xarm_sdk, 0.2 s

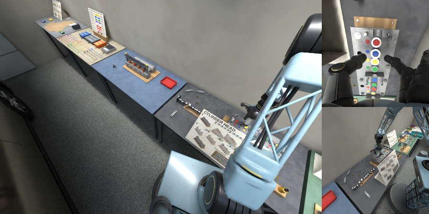R 619 -220 160, 0 0 -100, 93 -36 0, 49, tips 0 -37 176, 30 125 157, 0 35 178, -30 123 159. Base. Camera 8 229 938, 54 20 -82, 35 -94 0
arm.set_servo_cartesian([619.1, -220.5, 160.3, 179.8, 0.2, 69.1])
arm.set_gripper_position(274)
arm.move_thumb(0.0, -37.1, 175.8)
arm.move_index(30.3, 125.1, 156.6)
arm.move_middle(0.0, 35.2, 177.8)
arm.move_ring(-30.3, 122.8, 158.8)
base.move(0.0, 0.0, 0.0)

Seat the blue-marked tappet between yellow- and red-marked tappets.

arm.set_servo_cartesian([619.8, -221.0, 158.2, 179.3, 0.7, 69.1])
arm.move_thumb(0.0, -36.8, 175.7)
arm.move_index(30.3, 125.4, 156.8)
arm.move_middle(0.0, 34.9, 177.7)
arm.move_ring(-30.3, 124.9, 157.2)
base.move(-0.1, 0.0, 0.0)
